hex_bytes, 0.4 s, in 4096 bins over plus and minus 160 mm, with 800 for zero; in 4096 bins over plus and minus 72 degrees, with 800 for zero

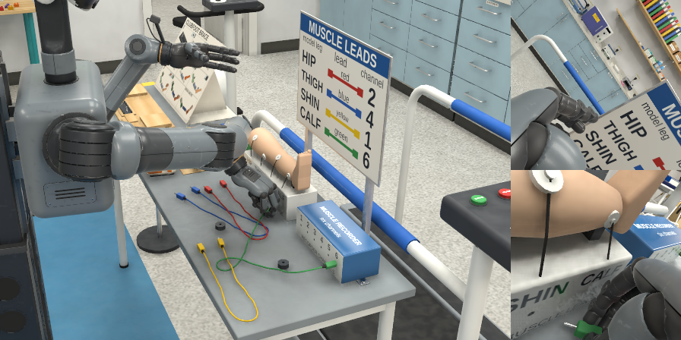R 32 925 1576, 15 98 11, 81 -7 -58, 6, tips 16 37 122, 25 59 124, 6 61 123, -13 41 63. L -90 551 1720, 77 2 -63, -62 -21 -76, 96, tips 17 13 122, 29 -106 123, 6 -107 125, -18 -107 121. Base. Camera 941, 0 46 89, 100 0 0

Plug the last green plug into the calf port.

7CB7E473B82D866862FFF7E377886F80D83582A80083682D7FF8017DC800800800800800800000800800800800800800800800800800800800800800800
